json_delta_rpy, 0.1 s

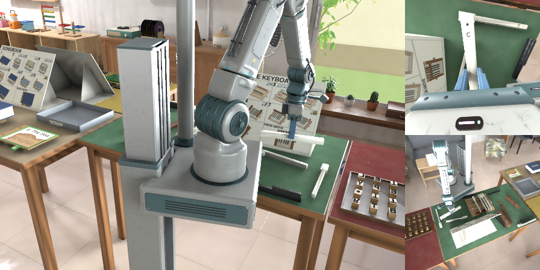R 268 332 915, 0 -1 -100, -6 -100 1, 22. Base. Camera 173 -821 1431, -18 89 -43, 98 21 2

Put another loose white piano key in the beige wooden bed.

{"arm": {"position": {"x": -28.1, "y": 3.2, "z": 0.4}, "rotation": {"roll": -0.1, "pitch": 0.1, "yaw": 8.6}, "grip": 0.00}}
